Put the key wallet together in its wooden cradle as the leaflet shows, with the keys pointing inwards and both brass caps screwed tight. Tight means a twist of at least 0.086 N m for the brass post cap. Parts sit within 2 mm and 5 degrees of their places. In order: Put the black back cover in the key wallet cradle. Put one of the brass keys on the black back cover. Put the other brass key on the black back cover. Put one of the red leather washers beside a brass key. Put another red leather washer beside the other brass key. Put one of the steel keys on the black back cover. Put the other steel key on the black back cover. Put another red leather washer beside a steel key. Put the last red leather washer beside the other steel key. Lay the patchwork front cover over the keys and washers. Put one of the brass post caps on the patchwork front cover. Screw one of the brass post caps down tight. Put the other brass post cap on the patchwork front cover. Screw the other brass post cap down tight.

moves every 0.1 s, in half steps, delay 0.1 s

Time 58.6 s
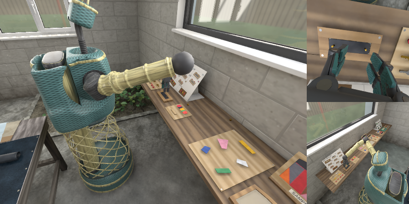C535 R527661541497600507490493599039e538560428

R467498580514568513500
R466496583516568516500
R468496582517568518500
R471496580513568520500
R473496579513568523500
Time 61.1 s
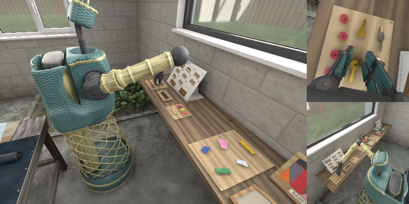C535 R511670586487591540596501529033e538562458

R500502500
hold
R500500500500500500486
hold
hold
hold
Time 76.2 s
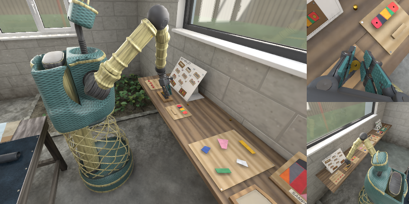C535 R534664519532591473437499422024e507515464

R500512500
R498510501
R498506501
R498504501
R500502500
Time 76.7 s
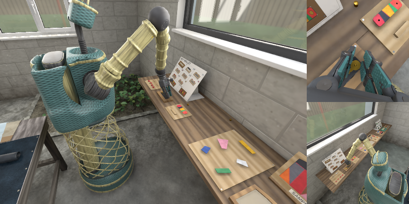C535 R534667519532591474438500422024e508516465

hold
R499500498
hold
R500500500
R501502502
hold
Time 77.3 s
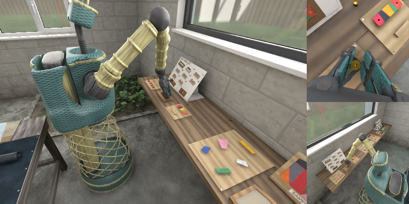C535 R534667519532591474437500422024e508516466

R498502501
R498502501
hold
hold
R500500500
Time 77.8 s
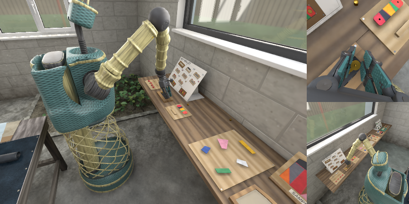C535 R534668519532591474437500422024e508517466

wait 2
R500502500
R500504500
R500504500
R498504501
hold
R500500500500500500510
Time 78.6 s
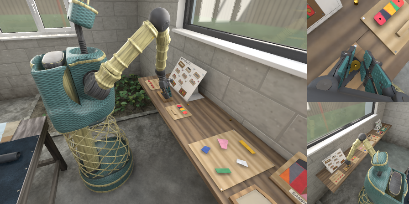C535 R534669519532591474437500422024e508517467

R500500500500500500507
hold
hold
hold
R500490500
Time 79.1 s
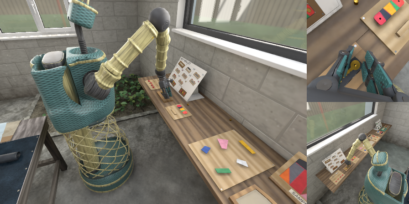C535 R534669519532591474437500422031e508517466

R500480500
R498466501
R497458502500500500503
R491462512500502500500
R485470527
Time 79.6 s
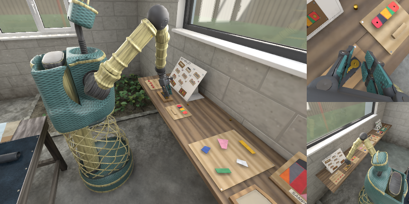C535 R534662519532591474438500422031e506514462

R473478547498502501500
R460486564498504501500
R451494577500504500500
R447498586500504500500
R445500590500506500500
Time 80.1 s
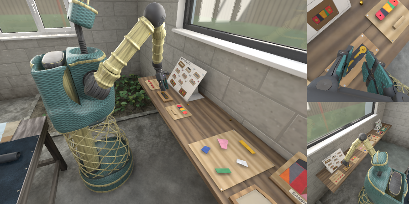C535 R524657535531591472435499424034e500513476

R444502588500506500500
R444502588500504500500
R444500588502504499500
R451504580503504501500
R459512566501504502500
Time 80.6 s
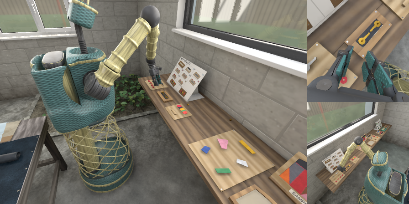C535 R509657560531591471431500427034e494517497

R472518545e498524542
R481520531
R490518515
R497512504
hold
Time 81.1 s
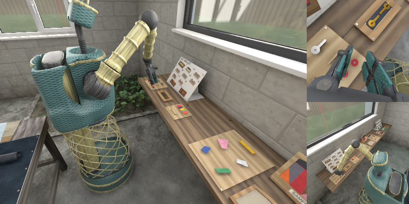C535 R503661569530591470430499428034e493522505

hold
hold
hold
R500506500
R501512497
R501520497
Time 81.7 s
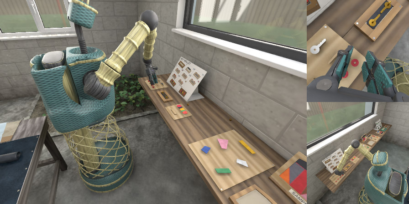C535 R503662569530591470430499428034e493522505

R502526499
R500528500
R500526500
R500518500
R500512500
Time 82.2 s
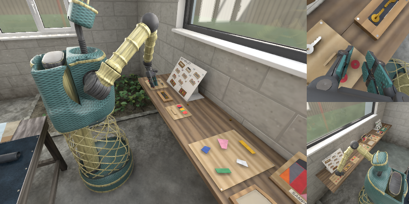C535 R504669569530591470430499428034e494526508

hold
hold
R499500498500502500485
hold
R500500500
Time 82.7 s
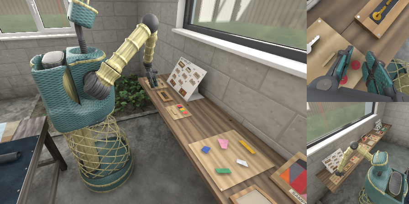C535 R504670569529591470430499429029e495526509

hold
hold
R498500501500500500496
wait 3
R500490500
R500478500
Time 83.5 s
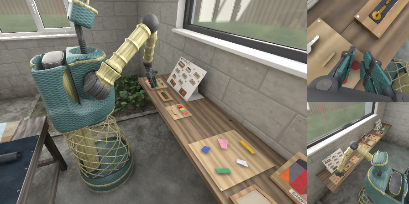C535 R504670569529591470430499429022e495526509

R500466500
R501458497
R507456487500504500500
R515460473500508500500
R527470453500510500500
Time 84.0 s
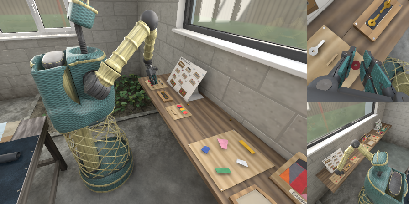C535 R504661568529591470429499430022e494521503

R538480437501514502500
R546492422501518502500
R552496412500522500500
R552498409497522499500
R552498412497522499500
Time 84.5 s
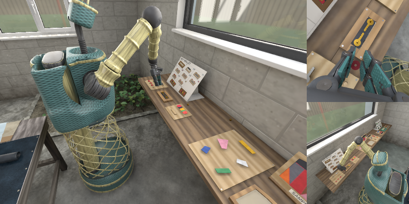C535 R516657547523591467418500443022e500515484

R551500410499522498500
R552500412499522498500
R545502420498518501500
R537504436498516501500
R528508455499512498500e513504470
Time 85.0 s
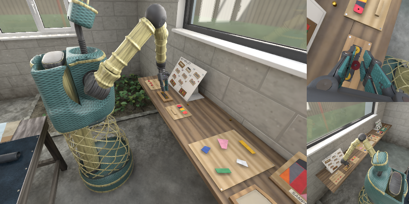C535 R529657523516591462409499459022e505514468

R517510470499508498500e509506483
R508508486e505506497
R503504496e502504503
Re500502504
R498500501
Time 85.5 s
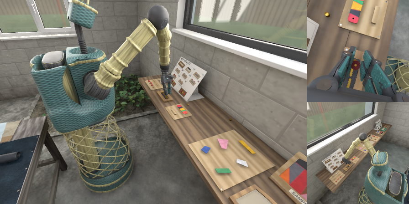C535 R533659518514591461407499464022e506514466

hold
hold
R500512500
R502524499
R502526499
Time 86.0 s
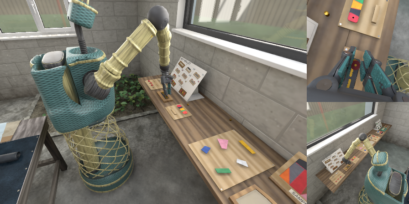C535 R533662518514591461407499464022e507516467

R501520502
R498516501
R498514501
R500510500
R500506500
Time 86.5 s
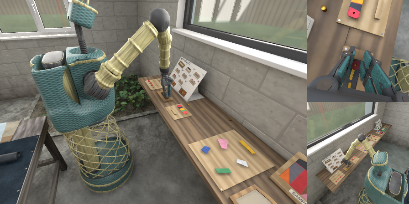C535 R533666518514591461407499464022e509518469

R500504500
hold
hold
R498500501
hold
R498502501
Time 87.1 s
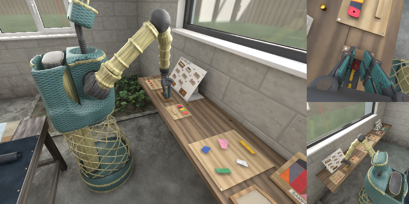C535 R533667518514591461407499464022e509519470

R500502500
hold
R500502500
hold
R500502500
hold
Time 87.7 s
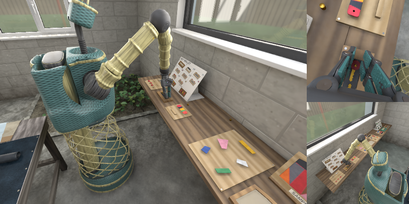C535 R533668518514591461407499464022e509519470

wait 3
R498502501
hold
R500502500500500500510
R500500500500500500509
hold
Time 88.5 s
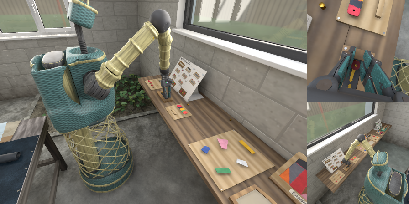C535 R533668518514591461407499464027e509519471

hold
R500498500
R500490500
R500480500
R498468501
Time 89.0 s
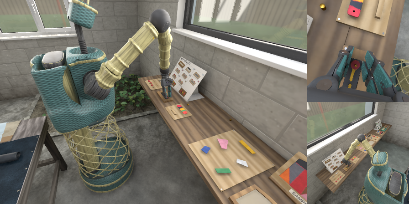C535 R533666518514591461407499464031e508518469

R497460504500500500503
R493462516501492502500
R486468533503484505500
R477480557505472509500
R469488579507462512500
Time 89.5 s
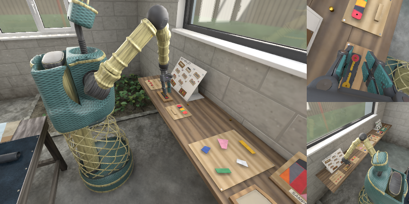C535 R530657525516592465412497453034e506515466

R462496597508452514500e517524518
R456500609510444513500e519528526
R452504616511442512500
R452502619510442510500
R449502618511442508500
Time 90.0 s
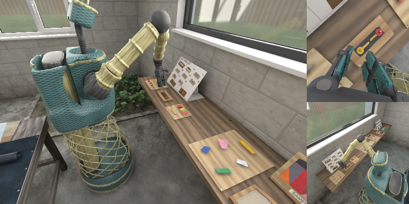C535 R518657554518596481447494416034e510522475

R449502618512440505500
R447506619511440503500
R449510618510442501500
R454516606508448498500
R459518587507456496500
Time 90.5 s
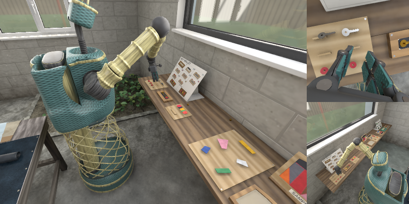C535 R505659586521598500498500400034e510530492

R469518563508466498500
R479520541506478499500
R491516521502490499500
R498510508
hold
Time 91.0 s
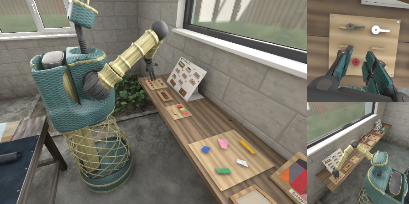C535 R500663596522597506515503401034e509534499

hold
R499500498
hold
hold
R499506498
R499512498
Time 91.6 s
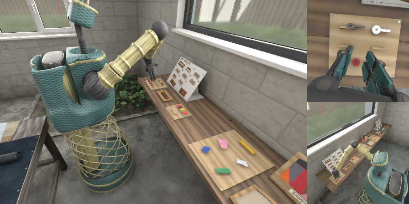C535 R500663596522597507515503401034e509535499

R499520498500498500500
R499526498
R499528498
R500526500502500499500
R500520500
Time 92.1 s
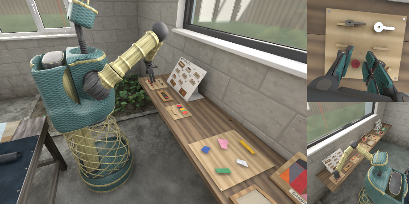C535 R500669595522597507516503401034e510537501

R500512500
hold
R500500500
R500500500500500500484
hold
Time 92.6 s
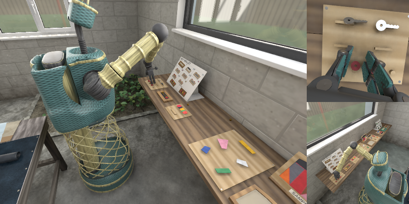C535 R500672595523597507516504401034e510539502

hold
hold
hold
hold
R500490500
R500480500
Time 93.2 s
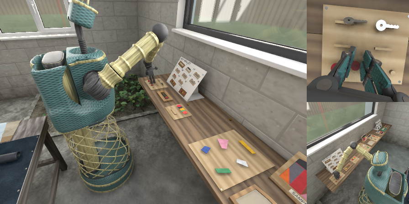C535 R500671595523597507516504401022e510538502

R499466498
R501458497500502500500
R507456484496510500500
R515458469494522501500
R525466450488536500500
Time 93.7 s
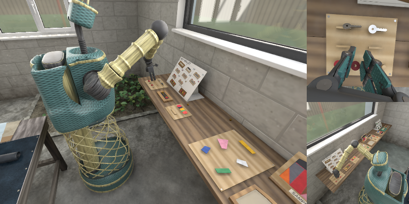C535 R502661592523597504508502400022e509532496

R535476430485550497500
R540488416481562495500
R545496404479568491500
R545498400478570485500
R542498399478570478500
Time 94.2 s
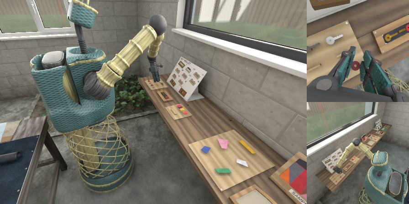C535 R513657568523594475453488413022e505525492

R541496401478570473500
R539496405479566470500
R536500416479558470500
R530502431482548471500
R521506452487534477500
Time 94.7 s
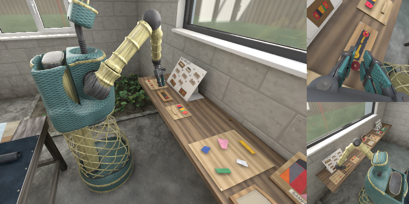C535 R522657545522581446411494455022e496520498

R512510468491522484500
R506510483495510491500
R502506495
hold
hold
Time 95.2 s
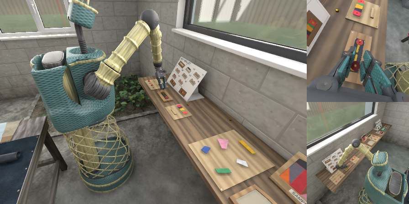C535 R524658540523577440407500464022e494520502

hold
R502512499
R502522499
R502526499
R500520500
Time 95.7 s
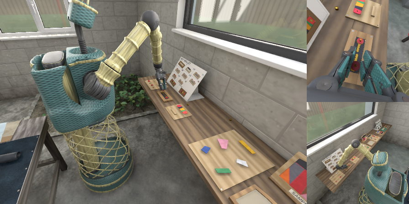C535 R525662540523577440407499464022e495523503

R500516500
R498512501
R498510501
R500508500
R500506500
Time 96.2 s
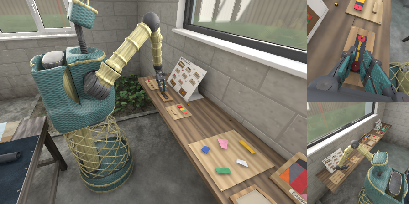C535 R524666540523577440407500464022e496525505

hold
R500500500
hold
R500502500
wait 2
R500504500
hold
R500506500
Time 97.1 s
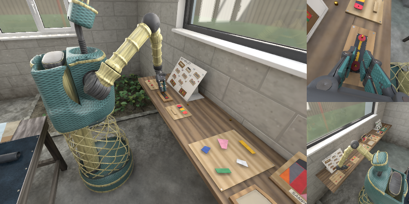C535 R524666540523577440407500464022e496525505

hold
hold
hold
hold
R499500498
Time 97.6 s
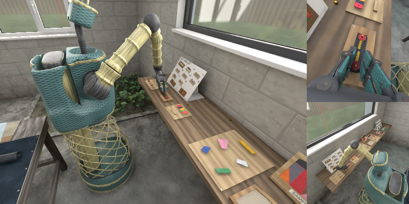C535 R524667540523577440407499464022e496525506

R499502498
R500502500500500500510
R502502499500500500509
hold
hold
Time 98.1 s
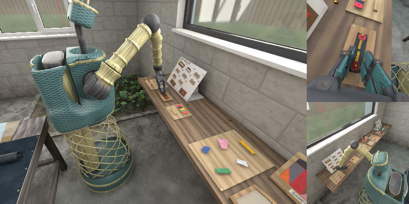C535 R525667540523577440407500464032e496526506

R498496501
R498488501
R500480500
R500468500
R499460503499500503531
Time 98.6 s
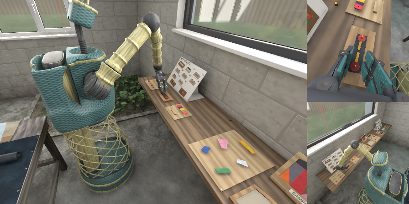C535 R525664540523577440407500464031e495523504

R498462513502494508500
R501468527504484516500
R505478545507472526500
R504486564511462533500
R505494579514450538500
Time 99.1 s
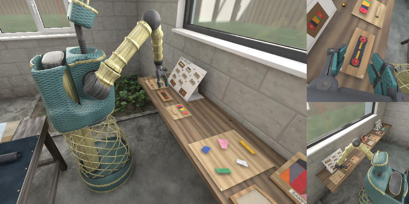C535 R525656546520582446412490453062e498521497

R505502591519442542500
R504506598521438541500
R505508600522436536500
R503508604525434532500
R501508605527432528500
